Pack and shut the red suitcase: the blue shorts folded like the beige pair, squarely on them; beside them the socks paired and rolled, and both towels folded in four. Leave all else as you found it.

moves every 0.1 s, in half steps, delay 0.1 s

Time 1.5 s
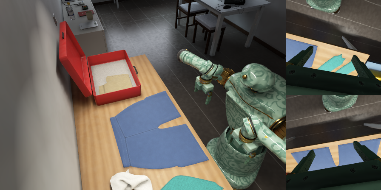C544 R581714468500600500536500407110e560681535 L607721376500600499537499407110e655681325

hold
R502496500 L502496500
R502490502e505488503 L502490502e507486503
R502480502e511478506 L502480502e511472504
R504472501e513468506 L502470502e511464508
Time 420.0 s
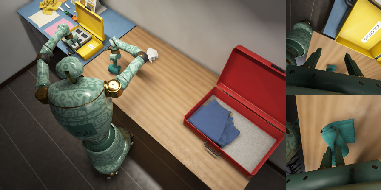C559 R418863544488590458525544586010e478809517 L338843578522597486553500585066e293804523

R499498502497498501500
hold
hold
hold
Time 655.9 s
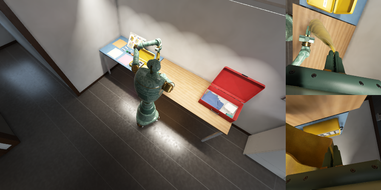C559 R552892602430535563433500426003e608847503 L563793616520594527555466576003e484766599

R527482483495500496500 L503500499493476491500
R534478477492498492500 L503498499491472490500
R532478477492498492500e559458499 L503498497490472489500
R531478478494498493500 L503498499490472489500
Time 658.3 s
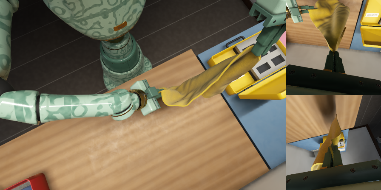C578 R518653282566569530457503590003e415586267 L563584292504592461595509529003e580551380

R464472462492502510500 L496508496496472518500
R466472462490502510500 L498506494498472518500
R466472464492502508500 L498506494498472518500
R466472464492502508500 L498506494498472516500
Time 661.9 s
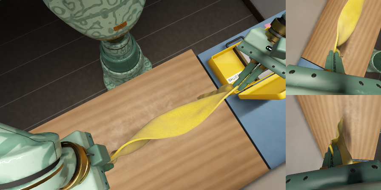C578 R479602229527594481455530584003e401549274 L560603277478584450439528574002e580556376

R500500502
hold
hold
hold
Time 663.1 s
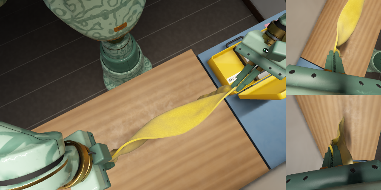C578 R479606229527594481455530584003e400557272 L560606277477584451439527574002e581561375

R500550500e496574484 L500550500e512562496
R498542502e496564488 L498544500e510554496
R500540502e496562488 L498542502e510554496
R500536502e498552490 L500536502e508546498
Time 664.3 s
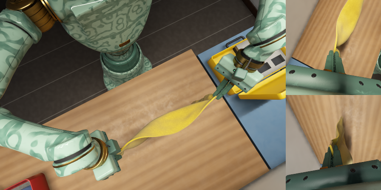C578 R480634229527594481455530584003e398598263 L560634277477584451439527575002e588597373

R498498504 L498498504
R500498504
hold
hold
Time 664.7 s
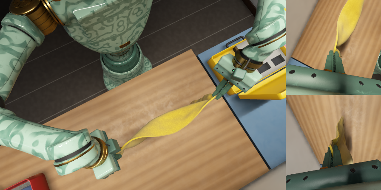C578 R479634229527594481455530584003e398601263 L560635277477584451439527575002e589599373

hold
hold
hold
hold
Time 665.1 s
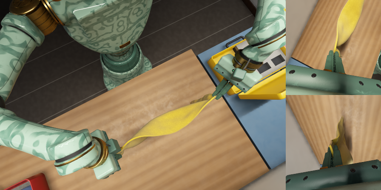C578 R479635229527594481455530584003e398601263 L560635277477584451439527575002e589599373

hold
hold
hold
hold
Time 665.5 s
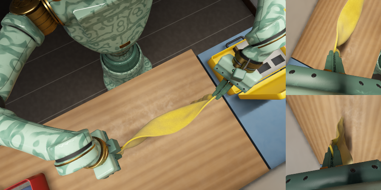C578 R480635229527594481455530584003e398601263 L560635277477584451439527575002e589599373

hold
hold
hold
hold
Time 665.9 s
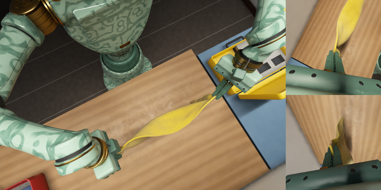C578 R480635229527594481455530584003e398601263 L560635277477584451439527575002e589599373

hold
hold
hold
hold
hold
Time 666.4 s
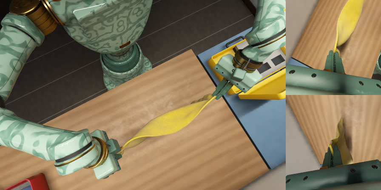C578 R480635229527594481455530584003e398601263 L560635277477584451439527575002e589599373

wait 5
R504510490 L506506490
R508520478 L514512480
R512524472 L518514474498500500500
R512522472498502498500 L516514474
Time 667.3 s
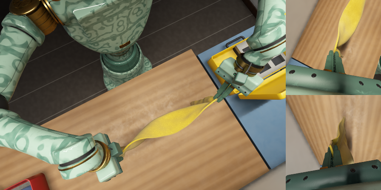C578 R481638226527594481455530584003e400602262 L562637274477584451439527575002e588600372

R512522474 L516512476
R510522474 L516512476
R512524472 L516514476
R512524472 L516514476
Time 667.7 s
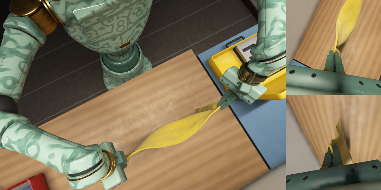C578 R483643220527594480455530584003e404605261 L565640269477584451439527575002e587603367

R512522474 L516514476
R508522478 L514514480
R498526498 L502520498498498498500
R490530518 L490526518
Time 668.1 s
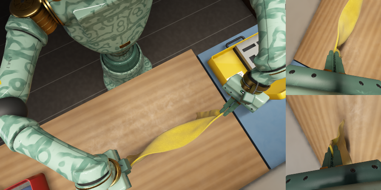C578 R486648215527594480456530584003e408608260 L569643264477584451439527575002e585605363

R484530528 L484530528
R484530530 L484530530
R482532528 L486532528
R484532528 L484532528502500502500
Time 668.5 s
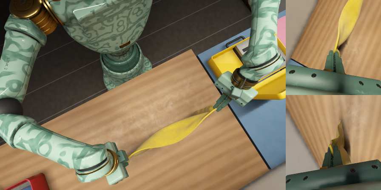C578 R483655220527594480456531584003e403612261 L566650269478584450439528574002e587608367

R484530528 L482530528
R484528528 L484528528
R484528528502498500500 L484528528502502502500
R484526526 L486528528
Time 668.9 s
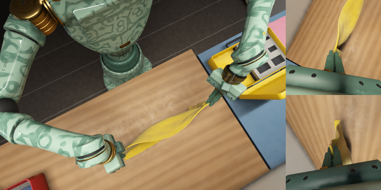C578 R479662226527594480456531584003e397615262 L562657275478584451439527574002e589610372

R484528528502500502500 L486528526
R484528528502500502500 L484528526502500500500
R484526528 L484528528
R484528526 L484528528502502502500
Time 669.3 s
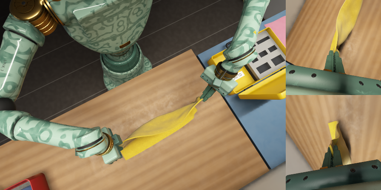C578 R476668231526595481455529584003e393617263 L559663280477584452439526575002e591613376

R484528526502500500500 L484528528
R484526528504500502500 L484528526502502502500
R484526528504498502500 L486528526504502502500
R486526528504498502500 L486526526504502502500
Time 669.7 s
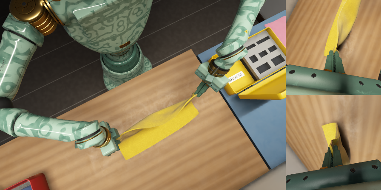C578 R473675237526595483455527585003e389620264 L555670286475585453440525576002e592616379

R484528528504500502500 L484528528504502502500
R484528528504500504500 L484528528504502502500
R484528526506498504500 L484528528506502504500
R484528526506498504500 L484528528506502504500
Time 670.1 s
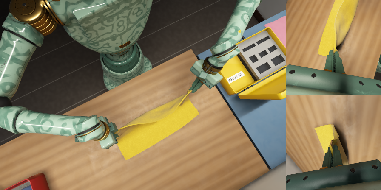C578 R469681242524596486454524585003e386622265 L552676292473586456441522578002e593618382

R484526528506498502500 L484528526504502504500
R486526528506498502500 L486526526504502502500
R484528528506500502500 L484526528504504502500
R486526524504500504500 L486526526504504502500
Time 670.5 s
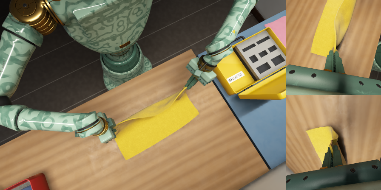C578 R466687248522597490452519586003e384624267 L549682297471587459442518579002e593620384

R490516516 L490516516504502502500
hold
hold
hold
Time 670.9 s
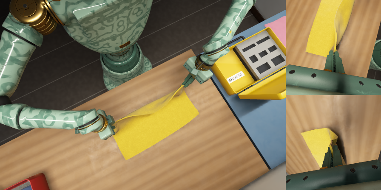C578 R464690251520598491452518586003e382625267 L547685300469587461443516581002e593622385

hold
hold
hold
hold
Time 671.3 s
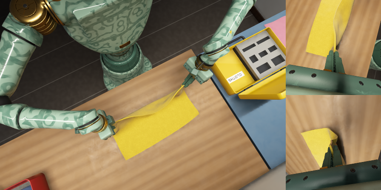C578 R464690251520598491452518586003e382625267 L547685300469587461443516581002e593622385

hold
R504504492504498502500 L508506492500504500500
R508508482506498504500 L514512482502506502500
R510512476508500504500 L518514476504508502500
R510510476508500504500e524498490 L518514476504508500500
